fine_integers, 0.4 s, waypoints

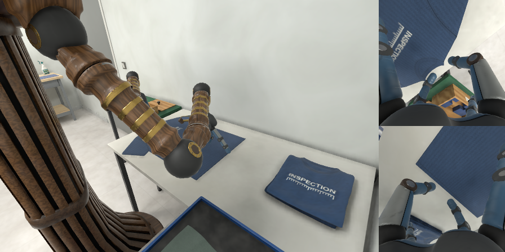R 555 -203 149, 0 0 -100, 98 19 0, 50, tips 0 -35 179, 146 0 158, 0 35 179, -146 0 158. L 440 396 148, 0 0 -100, -98 -19 0, 49, tips 0 35 179, 146 0 158, 0 -34 179, -143 0 160. Base. Camera 58 -861 694, 47 75 -47, 82 -57 -8
55462,-20334,14917,19933,24232,44,4990,0,-3494,17874,14551,2,15779,1,3456,17866,-14552,2,15778,44017,39556,14801,-24188,20001,-35,4949,0,3473,17868,14575,1,15779,-1,-3436,17851,-14338,2,15996,0,0,0

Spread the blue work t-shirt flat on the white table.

55400,-20902,5065,19994,24201,-12,4977,0,-3503,17873,14560,2,15770,1,3437,17916,-14560,2,15769,43465,39441,4958,-24186,20001,-35,4975,0,3487,17870,14486,1,15855,0,-3470,17846,-14647,2,15711,0,1,0
